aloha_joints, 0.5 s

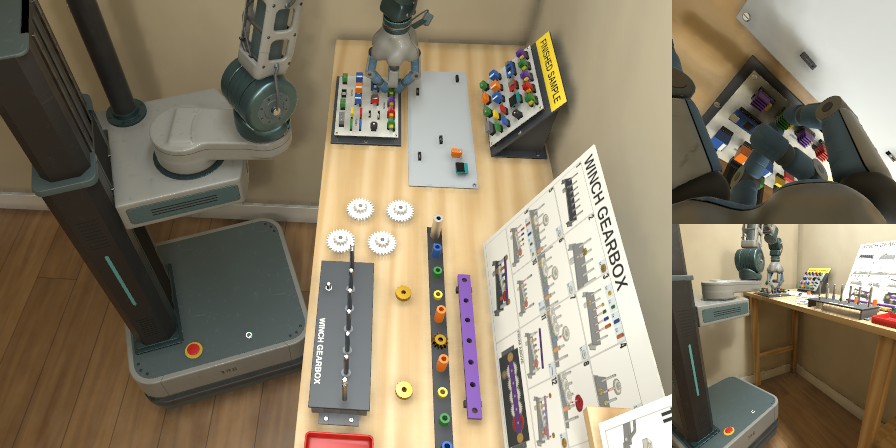R joints 18 -35 9 117 0 53 128, 534 50 841, 1 0 -100, -36 -93 0, 84, tips 0 -126 136, 14 0 155, 0 -23 110, -13 0 156. Torso joints 477. Base. Camera 114 -912 1725, 17 57 -81, 96 -29 -1
[0.307, -0.614, 0.162, 2.040, 0.001, 0.933, 2.241, 0.53, 0.000, -0.126, 0.136, 0.014, 0.000, 0.155, 0.000, -0.023, 0.110, -0.013, 0.000, 0.156, 0.477, 0.000, 0.000, 0.000]

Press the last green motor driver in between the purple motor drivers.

[0.306, -0.611, 0.163, 2.046, 0.001, 0.929, 2.239, 0.53, 0.000, -0.126, 0.136, -0.001, 0.000, 0.148, 0.000, -0.023, 0.110, 0.001, 0.000, 0.148, 0.476, 0.000, 0.000, 0.000]
